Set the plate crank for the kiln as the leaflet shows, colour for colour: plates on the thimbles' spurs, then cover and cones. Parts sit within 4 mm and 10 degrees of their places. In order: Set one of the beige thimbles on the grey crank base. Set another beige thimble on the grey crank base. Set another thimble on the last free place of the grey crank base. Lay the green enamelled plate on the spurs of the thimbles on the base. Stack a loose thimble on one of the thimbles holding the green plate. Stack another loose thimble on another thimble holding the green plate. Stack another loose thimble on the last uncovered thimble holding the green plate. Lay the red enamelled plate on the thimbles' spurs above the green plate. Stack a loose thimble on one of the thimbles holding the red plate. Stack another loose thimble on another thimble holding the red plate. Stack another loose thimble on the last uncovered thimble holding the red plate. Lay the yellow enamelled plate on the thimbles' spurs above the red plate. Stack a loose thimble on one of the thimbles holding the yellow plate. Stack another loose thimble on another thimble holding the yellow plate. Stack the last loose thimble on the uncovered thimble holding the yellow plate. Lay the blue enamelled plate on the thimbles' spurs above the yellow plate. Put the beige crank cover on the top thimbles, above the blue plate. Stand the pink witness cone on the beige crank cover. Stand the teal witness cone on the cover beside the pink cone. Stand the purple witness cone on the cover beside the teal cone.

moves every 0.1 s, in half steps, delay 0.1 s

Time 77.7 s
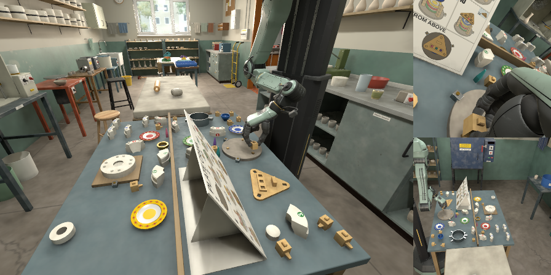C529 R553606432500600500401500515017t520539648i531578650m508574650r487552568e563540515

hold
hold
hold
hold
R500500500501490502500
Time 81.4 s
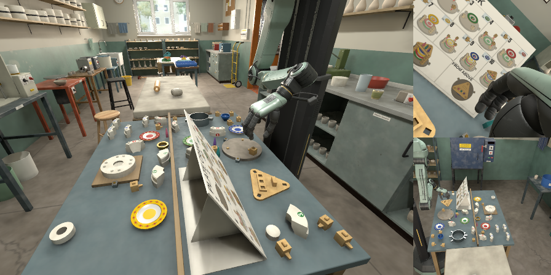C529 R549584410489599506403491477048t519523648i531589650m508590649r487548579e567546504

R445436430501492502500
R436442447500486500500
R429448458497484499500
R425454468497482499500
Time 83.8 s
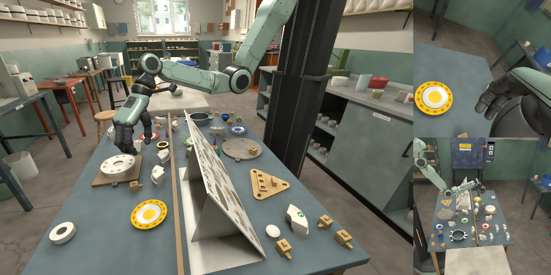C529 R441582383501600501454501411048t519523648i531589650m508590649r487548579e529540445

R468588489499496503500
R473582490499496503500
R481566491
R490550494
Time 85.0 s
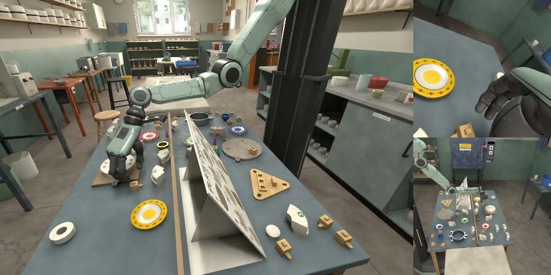C529 R432605380500600500458500409048t519523648i531589650m508590649r487548579e519533442

R497536490t500504500i500497500m500497500
R496550493t500502500i500499500m500499500
R498556497t501508499i499497500m500497500r500500498
R500546500t500501500i500499500r500500501
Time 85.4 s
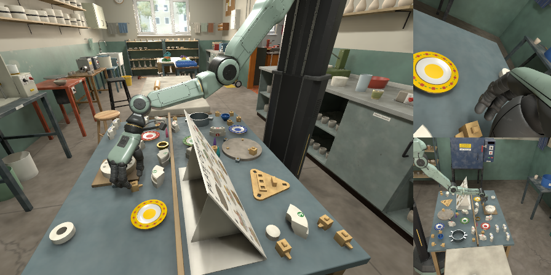C529 R432614379501600500458501409044t519525648i531588650m508588649r487548579e515530441

R502528499t500503500r500500501
R500512500t500508499i500495499m500496499r500501498
R500504500t500499500i500501500m500500501r500501500
R500500500t500504500i500498500m500497500r500500499
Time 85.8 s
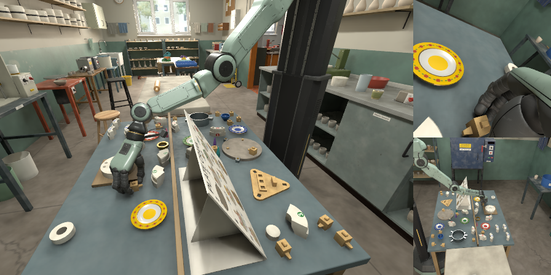C529 R432619379500600500458500409034t520532648i531584649m508585649r487549578e512527439

Rt500495501i500501501m500501501r500499502
Rt500499501m500499500
Rt500501500i500497500m500496500r500500501
Rt500505500i500495500m500495500
Ri500495500m500495500
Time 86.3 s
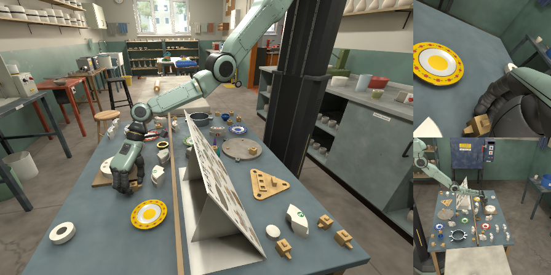C529 R432619379500600500458500409035t520529649i531585650m508583650r487548580e512527439

Rt500504500i500495500m500495500
Rt500504500i500495500m500495500
Rt500499500i500499500m500499500
Rt500507498i500498499m500498498r500500499
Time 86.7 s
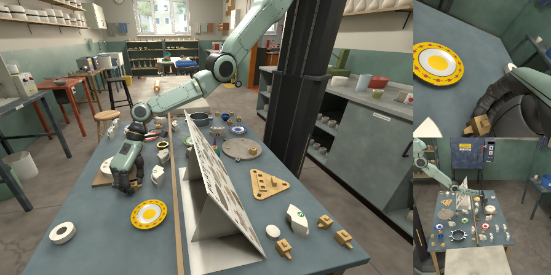C529 R432619379500600500458500409026t520533649i531578650m508578650r487548580e512527439

Rt501514496i499495498m500495497r500500496
Rt501518495i499492498m499492497
R500496500r500500496
R500476500i499492498r500500497
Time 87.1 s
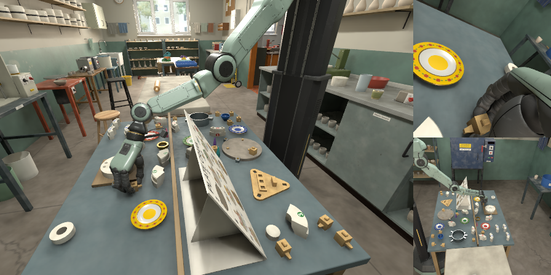C529 R432619379500600500458500409023t520535648i531578650m508578649r487549576e512527439

R500452500m500492497r500500497
R503434501r500500497
R503422501500502500500r500501497
R502428499500504500500
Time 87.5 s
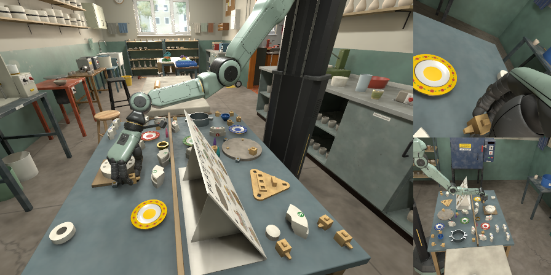C529 R432608379500600500458500409023t520535648i531578650m508577649r487549572e517531441

R502446499502508499500r500501497
R504460500503512498500
R511464498501514497500
R511472498499510498500r500501498
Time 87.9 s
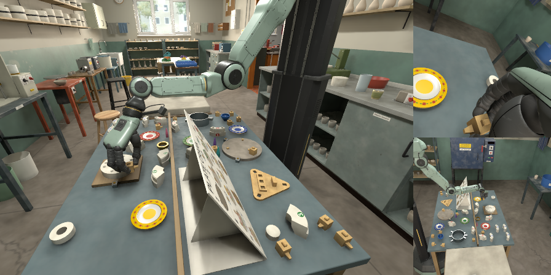C529 R433596379500600501451501413023t520535648i531578650m508577649r487550569e521535442

R504488500499504498500
hold
hold
hold
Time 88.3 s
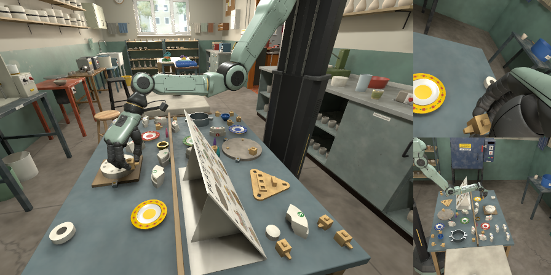C529 R434594379501600500448501414023t520535648i531578650m508577649r487551567e523536442

hold
hold
B500500495
B500500486
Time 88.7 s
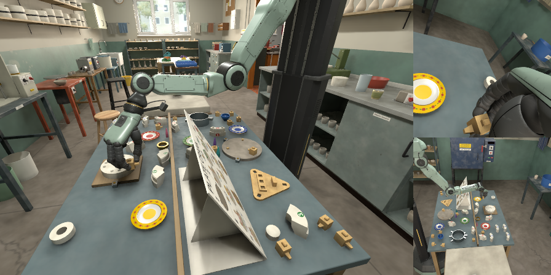C529 R434594379501600500448501414023t520535648i531578650m508577649r487551567e523536442

B499500476
R499498503 B499500468
R498498504 B499500460
B498500452
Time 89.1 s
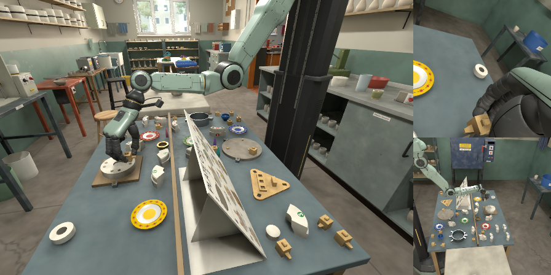C529 R426593392501600500442501419023t520535648i531578650m508577649r487551567e521536447

B498500446
R501500502 B498500442
B498500439
B498500437
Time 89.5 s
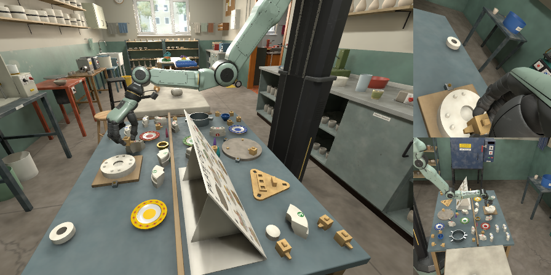C529 R415594422501600500429501430023t520535648i531578650m508577649r487551567e517536459

B498500437
B498500438
B498500440
B498500444
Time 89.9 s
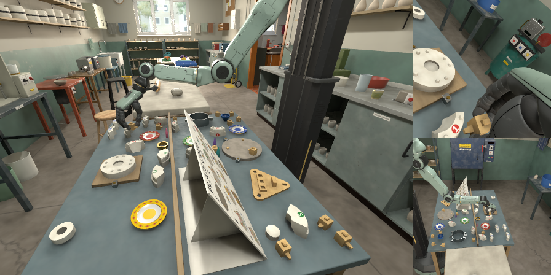C529 R408594458501600499416501445023t520535648i531578650m508577649r487551567e516536475

B498500450
B498500457
B499500464
B499500472
